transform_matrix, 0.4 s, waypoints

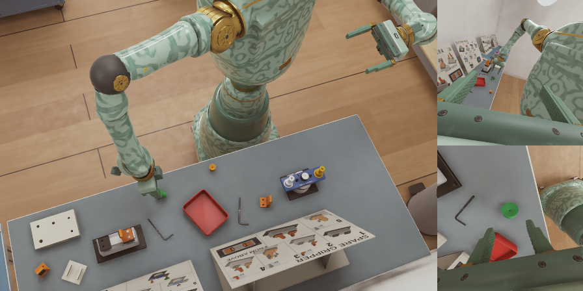R 138 -574 975, 18 13 -98, -82 56 -8, 55. L 326 65 1299, -37 -93 -7, -93 36 9, 110. Base. Camera 530 -770 2288, -25 31 -92, 69 72 5
right matrix: -0.539 -0.824 0.177 0.138 -0.818 0.562 0.125 -0.574 -0.202 -0.077 -0.976 0.975; gripper: 0.055
left matrix: 0.057 -0.928 -0.367 0.326 -0.096 0.361 -0.927 0.065 0.994 0.088 -0.069 1.299; gripper: 0.110
base: 0.000 0.000 0.000

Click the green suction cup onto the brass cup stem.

right matrix: -0.747 -0.613 0.258 0.140 -0.581 0.790 0.194 -0.573 -0.323 -0.005 -0.946 0.947
left matrix: 0.056 -0.928 -0.367 0.326 -0.097 0.361 -0.928 0.065 0.994 0.087 -0.070 1.300
